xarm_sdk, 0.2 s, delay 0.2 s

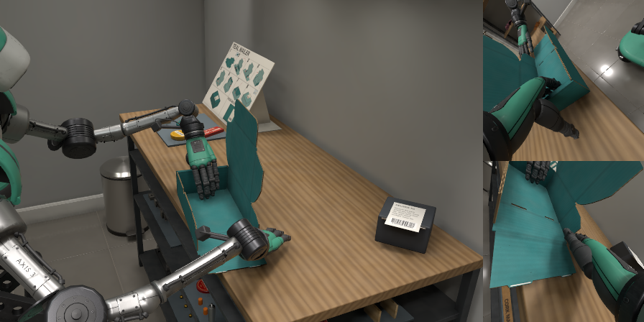R 627 -239 762, 14 15 -98, 65 73 20, 28, tips 55 104 75, 26 141 100, 4 153 102, -17 144 98, -40 123 85. L 614 133 800, 11 6 -99, 11 99 7, 96, tips 15 7 124, 21 -106 123, 5 -104 125, -12 -102 122, -28 -101 104. Base. Camera 216 -1054 1452, 37 83 -42, 91 -40 1
right.set_servo_cartesian([627.3, -239.3, 762.0, 168.4, 0.3, 138.0])
right.set_gripper_position(251)
right.move_thumb(55.5, 103.9, 74.5)
right.move_index(25.7, 141.1, 100.1)
right.move_middle(4.4, 153.4, 102.0)
right.move_ring(-17.4, 144.4, 97.6)
right.move_little(-39.8, 122.6, 84.9)
left.set_servo_cartesian([614.0, 132.9, 800.1, 176.0, 5.8, 173.1])
left.set_gripper_position(850)
left.move_thumb(14.9, 7.3, 124.5)
left.move_index(21.4, -106.4, 123.1)
left.move_middle(4.5, -104.2, 124.9)
left.move_ring(-12.4, -101.9, 122.0)
left.move_little(-28.0, -101.0, 104.0)
base.move(0.0, 0.0, 0.0)

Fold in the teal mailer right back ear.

right.set_servo_cartesian([579.9, -213.5, 762.6, 168.1, 0.6, 137.8])
right.set_gripper_position(256)
right.move_thumb(56.3, 103.4, 74.8)
right.move_index(27.5, 144.0, 95.1)
right.move_middle(3.9, 153.7, 101.5)
right.move_ring(-17.4, 144.6, 97.4)
right.move_little(-39.9, 122.6, 85.2)
left.set_servo_cartesian([613.5, 131.9, 787.4, 173.7, 5.1, 172.9])
left.move_thumb(15.0, 7.9, 124.2)
left.move_index(21.3, -100.7, 125.2)
left.move_middle(3.5, -114.2, 124.8)
left.move_ring(-12.4, -102.3, 122.0)
left.move_little(-28.0, -101.7, 104.2)
